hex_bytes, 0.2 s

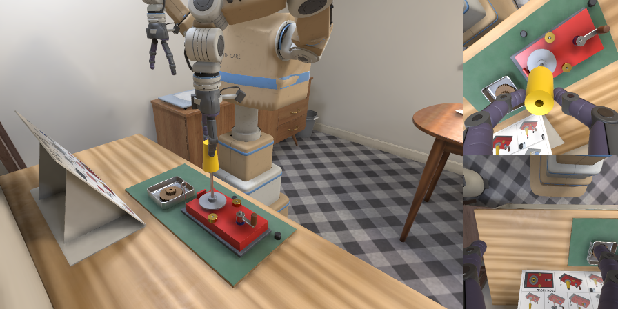R -252 184 1021, 0 100 0, 68 0 -73, 126, tips 0 -74 146, 0 74 147. L -55 298 605, 0 100 2, 26 2 -97, 28, tips 0 21 146, 0 -23 146. Base. Camera 522, 0 47 88, 100 0 0

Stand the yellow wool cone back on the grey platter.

8008008008008008000008008008008008008007FD800847800800800E53800800800800800800800800800
